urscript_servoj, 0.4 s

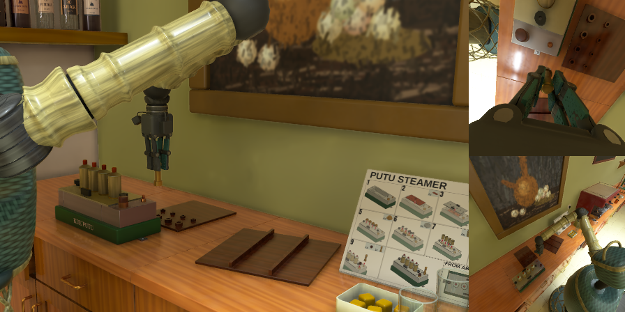R joints 121 25 63 117 -68 -68 -11, 599 19 228, -1 0 -100, 100 2 -1, 17. Torso joints 726. Base. Camera -324 -1175 536, 71 68 -19, 69 -72 1
servoj([2.1204, 0.4446, 1.0934, 2.0390, -1.1895, -1.1818, -0.1972])
rq_move(216)
set_torso([0.726])
set_base([0.000, 0.000, 0.0000])

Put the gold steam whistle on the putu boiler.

servoj([2.1128, 0.3269, 1.1400, 1.9887, -1.1543, -1.1719, -0.1305])
rq_move(229)
set_base([0.000, 0.000, -0.0004])
